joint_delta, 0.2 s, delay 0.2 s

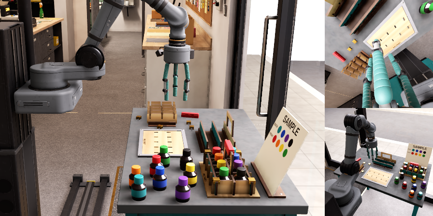R joints -12 10 18 111 -17 60 -13, 538 44 175, 0 -1 -100, 0 -100 1, 67. Torso joints 807. Base. Camera 442 -1533 620, 3 95 -30, 100 -2 2

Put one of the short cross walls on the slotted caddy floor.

R406492552574547355645475 B500500500
